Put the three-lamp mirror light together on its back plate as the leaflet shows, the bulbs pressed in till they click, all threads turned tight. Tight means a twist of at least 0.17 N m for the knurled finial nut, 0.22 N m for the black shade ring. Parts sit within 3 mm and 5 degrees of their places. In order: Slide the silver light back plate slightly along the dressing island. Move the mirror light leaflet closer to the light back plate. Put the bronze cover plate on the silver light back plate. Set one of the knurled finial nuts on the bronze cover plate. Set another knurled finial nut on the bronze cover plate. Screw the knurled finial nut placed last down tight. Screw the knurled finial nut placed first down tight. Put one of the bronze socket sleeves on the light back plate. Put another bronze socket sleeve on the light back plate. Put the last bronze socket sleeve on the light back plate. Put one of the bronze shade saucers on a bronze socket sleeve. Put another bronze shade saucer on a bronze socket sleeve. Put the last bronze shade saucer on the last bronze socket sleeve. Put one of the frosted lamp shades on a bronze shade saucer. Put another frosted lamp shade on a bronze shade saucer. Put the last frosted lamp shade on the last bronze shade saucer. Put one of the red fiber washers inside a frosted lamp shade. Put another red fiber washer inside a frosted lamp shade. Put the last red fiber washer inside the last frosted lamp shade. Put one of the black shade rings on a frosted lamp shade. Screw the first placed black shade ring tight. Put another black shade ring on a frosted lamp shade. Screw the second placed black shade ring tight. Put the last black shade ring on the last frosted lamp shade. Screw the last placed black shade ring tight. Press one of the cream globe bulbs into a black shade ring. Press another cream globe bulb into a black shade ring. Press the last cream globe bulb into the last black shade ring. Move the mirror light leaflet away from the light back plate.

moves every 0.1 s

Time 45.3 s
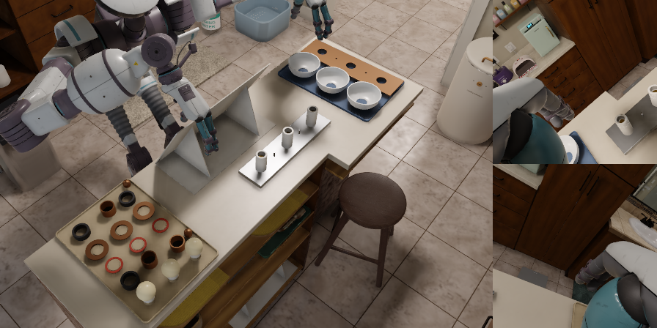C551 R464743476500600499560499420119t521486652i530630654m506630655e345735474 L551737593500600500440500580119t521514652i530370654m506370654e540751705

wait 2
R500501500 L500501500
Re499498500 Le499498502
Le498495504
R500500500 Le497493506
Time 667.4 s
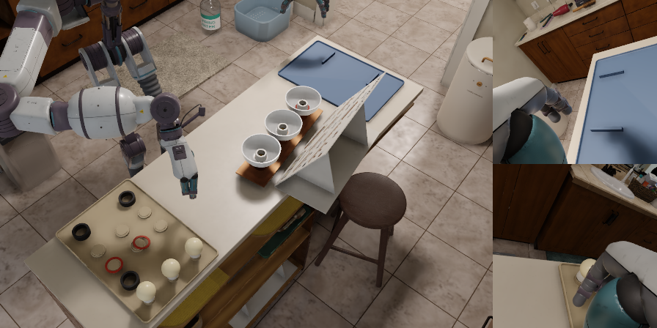C551 R456783458501600500526500403025t522526653i522590655m508554593e332727481 L555767657500600500401500515119t522522648i530362649m506362650e483718768

R463507464500520501500e483501501
R464507464500520501500e485501502
R464506464500519501500e486501502
R464507464499519501500e487501502
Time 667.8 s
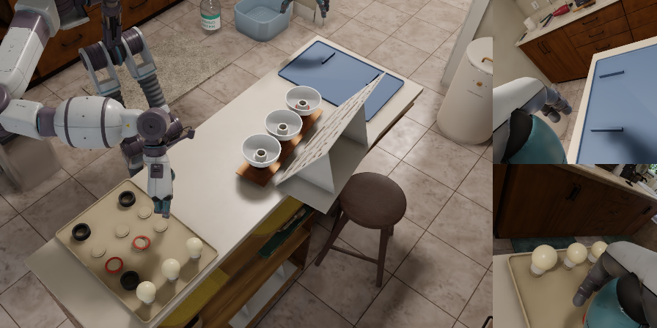C551 R439786442500600501495501400025t522526653i522590655m508554593e326727482 L555767657500600500401500515119t522522648i530362649m506362650e483718768

R463507464499520501500e490501501
R464505464499520500500e491501501
R465506465500519501500e491502502
R467506467500518501500e493502502
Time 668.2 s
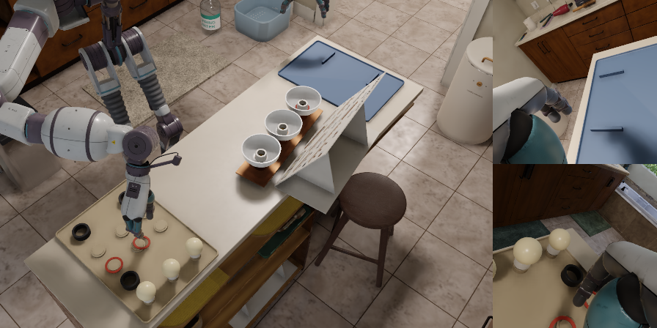C551 R424789427500600501467501406025t522526653i522590655m508554593e321728482 L555767657500600500401500515119t522522648i530362649m506362650e483718768

R474504475499514501500e497501501
R482505483499510501500e498501500
R492501491
hold
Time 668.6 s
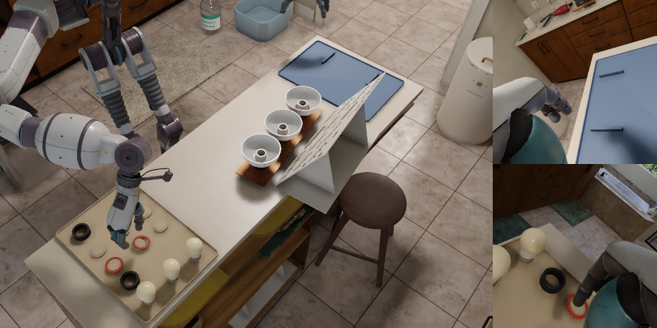C551 R417790421500600500456500410025t522526653i522590655m508554593e320728483 L555767657500600500401500515119t522522648i530362649m506362650e483718768

R500499500500500500500
R500500501
hold
Rt499496501i499506501
Rt499486502i499514502
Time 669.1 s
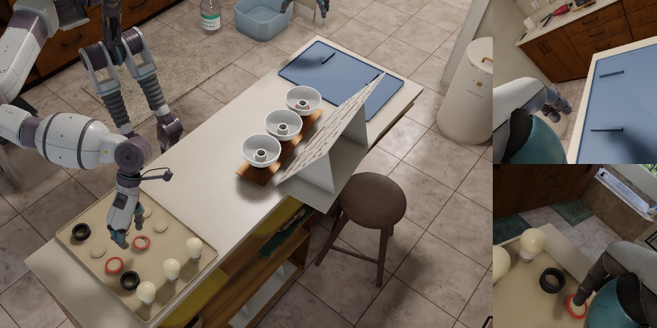C551 R417790421500600500456500410029t521524654i522593655m508554593e320728483 L555767657500600500401500515119t522522648i530362649m506362650e483718768

Rt499472501i499525501
Rt501469499i500524500
Rt501479498i500520498
Rt501489498i501511498
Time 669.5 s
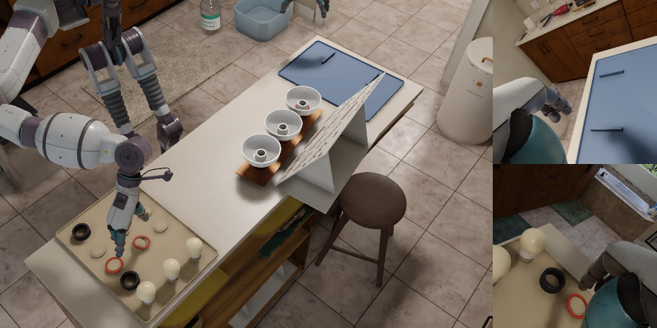C551 R418790421500600500456500410077t522491653i521623655m508554593e320728483 L555767657500600500401500515119t522522648i530362649m506362650e483718768

Rt500494498i501508497
Ri500506498
hold
hold
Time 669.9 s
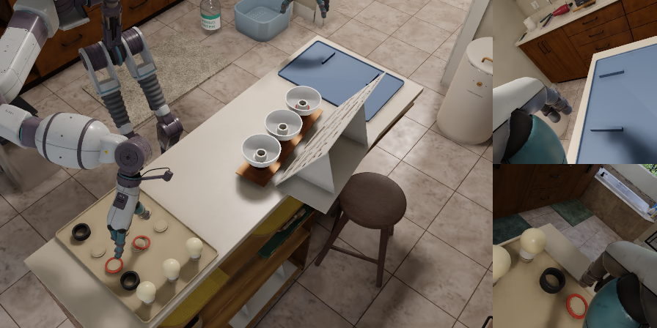C551 R418790421500600500456500410083t522487652i522627654m508554593e320728483 L555767657500600500401500515119t522522648i530362649m506362650e483718768

hold
hold
Rt500507502i500498501
Rt500511501i500494501
Rt500513501i500491501
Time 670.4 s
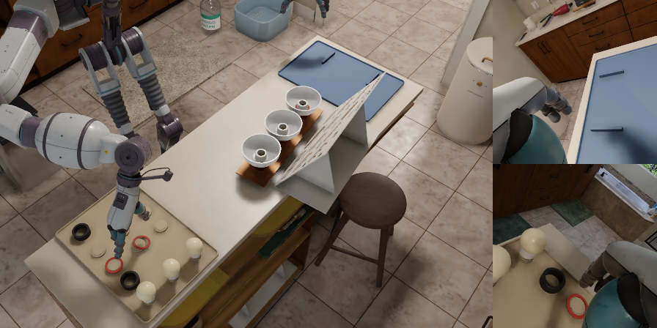C551 R418790421500600500456500410076t522493653i522625654m508554593e320728483 L555767657500600500401500515119t522522648i530362649m506362650e483718768

Rt500511500i500490500
Rt500510500i500491500
Rt500511500i500490500
Rt500510498i500490500
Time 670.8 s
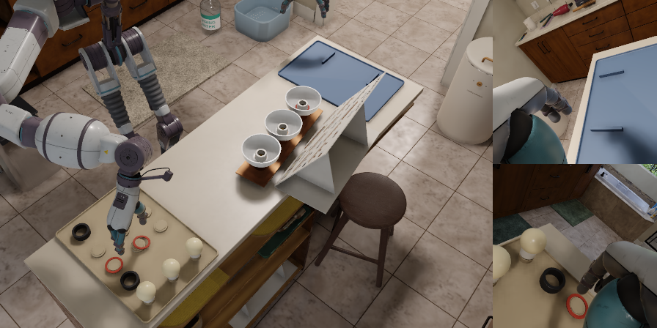C551 R418790421500600500456500410058t522505653i522613655m508554593e320728483 L555767657500600500401500515119t522522648i530362649m506362650e483718768

Rt501510491i500489495
Rt502511484i501490489
Rt502509483i502491485
Rt501506489i502492486
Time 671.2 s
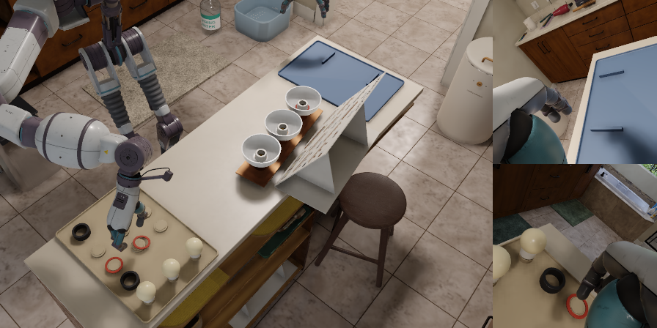C551 R418790421500600500456500410032t524522638i523596643m508554593e320728483 L555767657500600500401500515119t522522648i530362649m506362650e483718768

Rt500506495i502491492
Rt500508499i502491497
Rt500509499i501490499
Ri501494500
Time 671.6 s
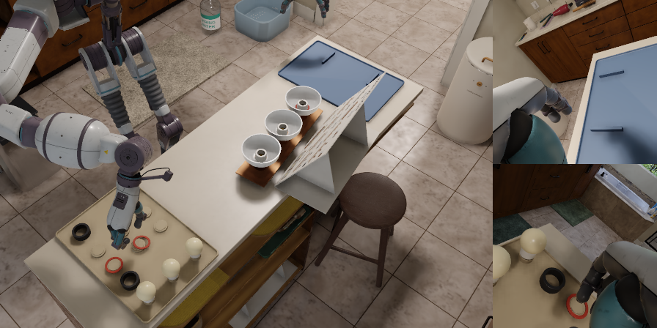C551 R418790421500600500456500410020t524529634i525586636m508554593e320728483 L555767657500600500401500515119t522522648i530362649m506362650e483718768

Rt500504500i500495500
Rt500505500i500496500
Rt500498500i500496499m500500499
Rt501505497i502490496m500500497
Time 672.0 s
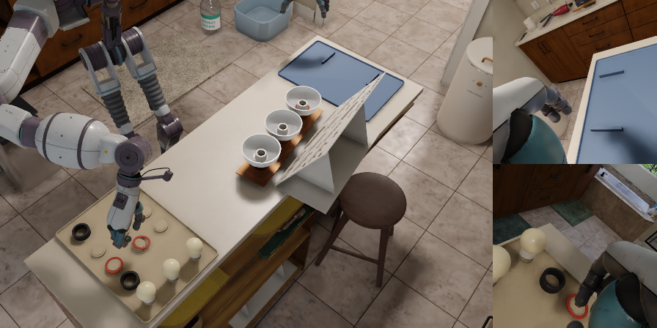C551 R418790421500600500456500410010t524536633i526579635m508554593e320728483 L555767657500600500401500515119t522522648i530362649m506362650e483718768

Rt500499500i500499500m500501500
Rt500503500m500500501
Rt500503499i500499500m500500501
Rt501509496i502491496m500500496
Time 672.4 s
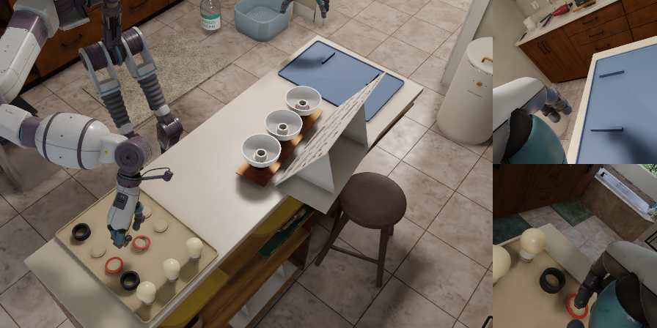C551 R418790421500600500456500410006t524538632i526576635m508554592e320728483 L555767657500600500401500515119t522522648i530362649m506362650e483718768

Rt500500501i500502501m500500501
Rm500500502
hold
hold
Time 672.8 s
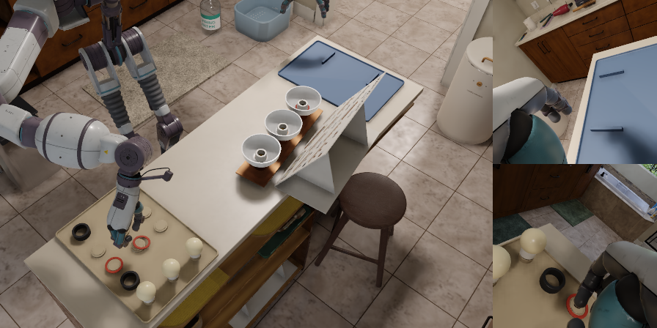C551 R418790421500600500456500410006t524539633i527577635m508554593e320728483 L555767657500600500401500515119t522522648i530362649m506362650e483718768

R500512501500502500500
R499525502500504500500
R499534503500506500500
R500532502499506500500
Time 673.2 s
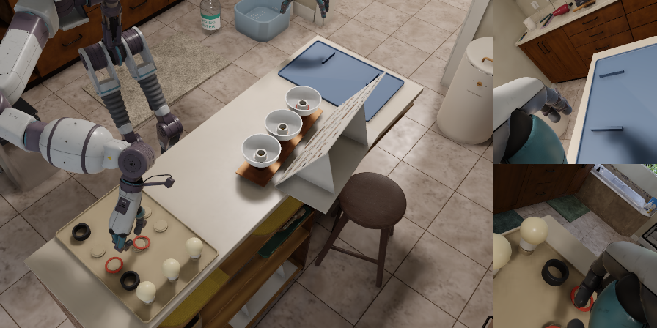C551 R417798422500600500451500413007t524538633i527578636m508554593e321732483 L555767657500600500401500515119t522522648i530362649m506362650e483718768

R500527503500504500500e506509501
R499520502500502500500
R499514500
R500514501
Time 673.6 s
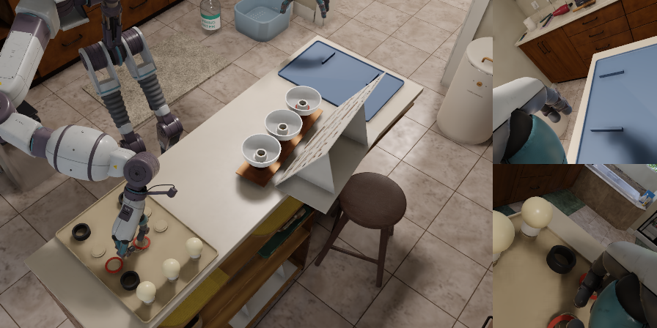C551 R417807422500600500448500415007t524538633i527578636m508554593e323736484 L555767657500600500401500515119t522522648i530362649m506362650e483718768

R500509500
hold
R500500500
hold
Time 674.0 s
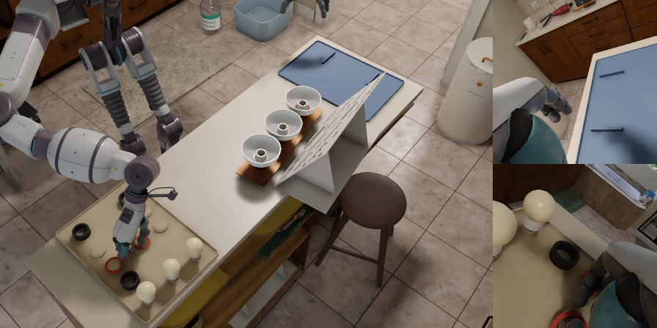C551 R417810422500600500448500415007t524538633i527578636m508554593e323737484 L555767657500600500401500515119t522522648i530362649m506362650e483718768

hold
hold
R500501500
R500502500
hold
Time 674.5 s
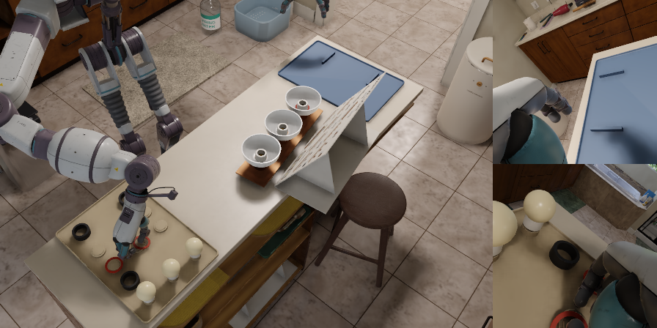C551 R417810422500600500448500415007t524538633i527578636m508554593e323737484 L555767657500600500401500515119t522522648i530362649m506362650e483718768

hold
hold
R500501500
R500502500
hold
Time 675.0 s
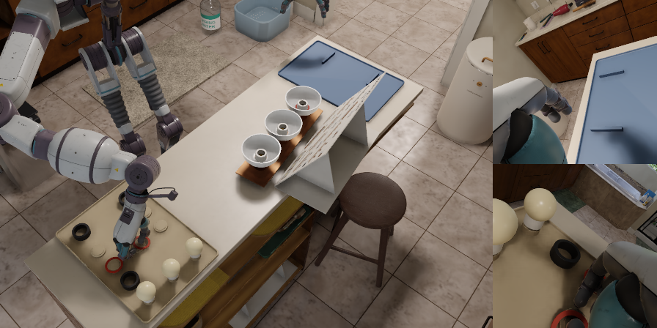C551 R417811422500600500448500415007t524538633i527578636m508554593e323737484 L555767657500600500401500515119t522522648i530362649m506362650e483718768

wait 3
Rt500504500i500498500
Rt500507500i500495500
Ri500495500
Ri501495500
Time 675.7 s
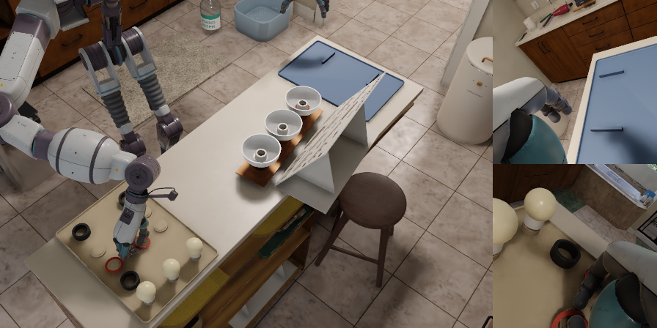C551 R417811422500600500448500415000t524544633i527574636m508554593e323737484 L555767657500600500401500515119t522522648i530362649m506362650e483718768

Rt500502500i501495500
Rt500502500i501495500
Rt500503500i500495500
Rt500504500i500496500
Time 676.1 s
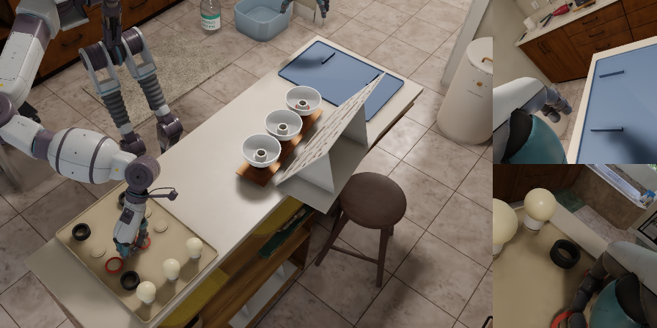C551 R417810422500600500448500415000t524547634i528568636m508554593e323737484 L555767657500600500401500515119t522522648i530362649m506362650e483718768

Rt500504500
R500501500t500501499i500498499m500500499
Rt501502497i501496497m500500496
hold
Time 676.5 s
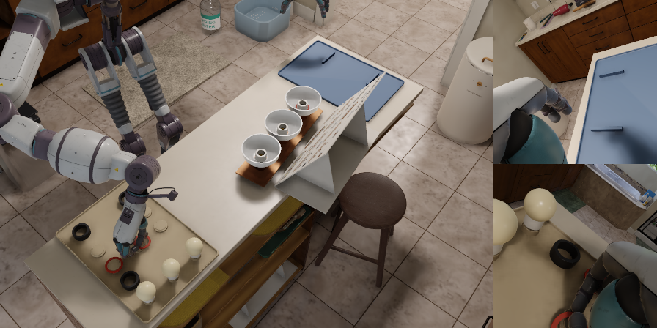C551 R417810422500600500448500415000t524547634i528567636m508554591e323737484 L555767657500600500401500515119t522522648i530362649m506362650e483718768

Rt500503499i500497499m500500496
R500499500m500500496
R500496500m500500496
R500493500
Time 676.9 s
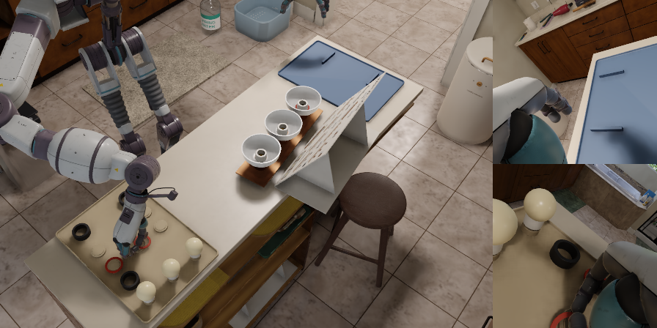C551 R417810422500600500448500415000t524547634i528566636m508555586e323737484 L555767657500600500401500515119t522522648i530362649m506362650e483718768

R500490500
R500488500
R500484500
R500482500
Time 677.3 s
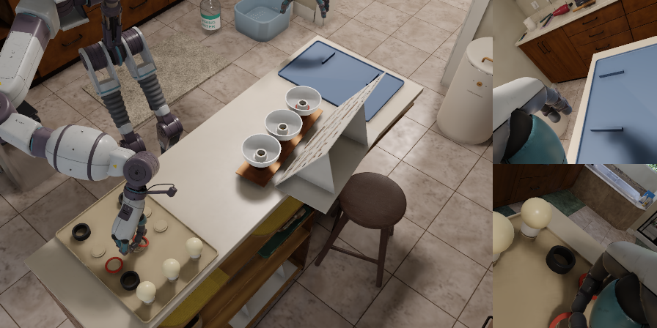C551 R417805422500600500448500415000t524548634i528566635m508554585e323736484 L555767657500600500401500515119t522522648i530362649m506362650e483718768

R500488500
R500496500
hold
hold
hold
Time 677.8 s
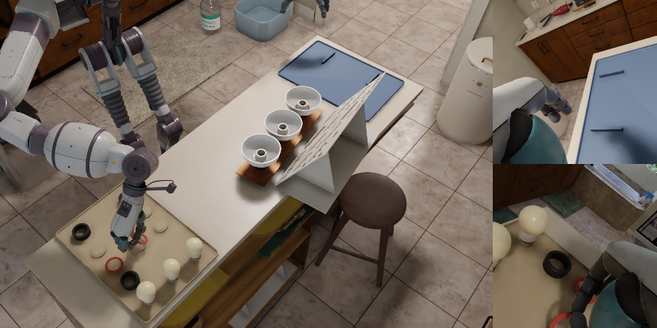C551 R417802423500600500448500415000t524548634i528566635m508554585e322735483 L555767657500600500401500515119t522522648i530362649m506362650e483718768

hold
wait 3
R500500500503493501500e496494500
R500500501505486501500
R500500501507483501500
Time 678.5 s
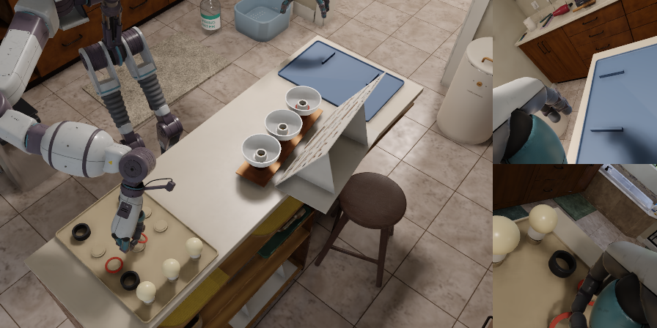C551 R417802423498600505459503409000t524548634i528566635m508554585e321733483 L555767657500600500401500515119t522522648i530362649m506362650e483718768

R499502502507483502500
R500501501507483502500
R500500500507482501500t501503498
R500501501507482501500e492494500
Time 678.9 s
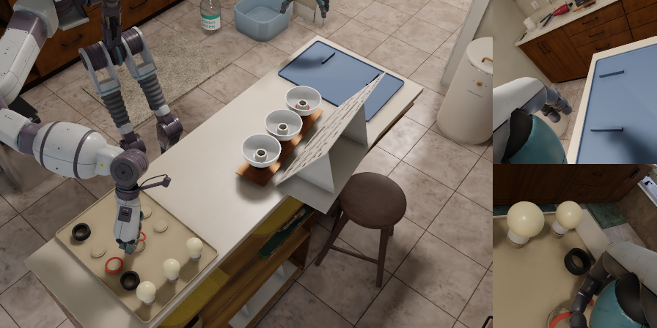C551 R417803424493599513480511403000t524548634i528566635m508554585e318732484 L555767657500600500401500515119t522522648i530362649m506362650e483718768

R500500501507483501500t501504498i500498499m500500499
R500500501507483501500i501497499m500500498
R500500501507483501500m500501497
R501502502507483501500
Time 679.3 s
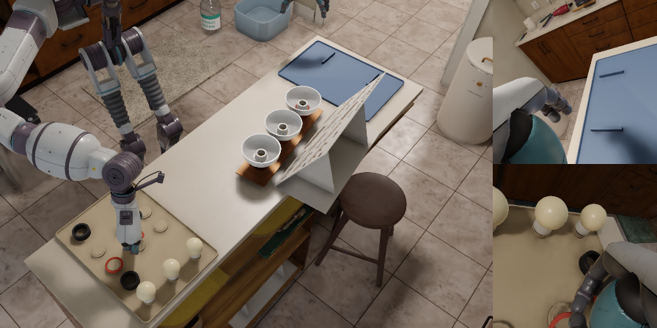C551 R417803425486597521507522403000t524548634i528565636m509555582e316730484 L555767657500600500401500515119t522522648i530362649m506362650e483718768

R501501502507483501500i500497499
R500501501507483501500m500500499
R500501501507483501500
R500501501507483502500e504496499
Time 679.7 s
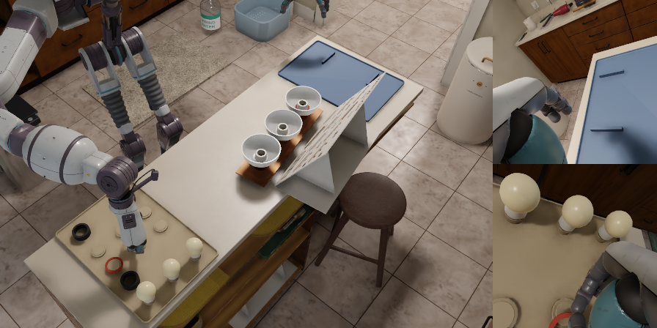C551 R416803425478594526530532410000t524548634i528565636m509555581e316730484 L555767657500600500401500515119t522522648i530362649m506362650e483718768

R501501502507483502500
R501500502507483501500
R501502502507483501500
R501501501507483502500
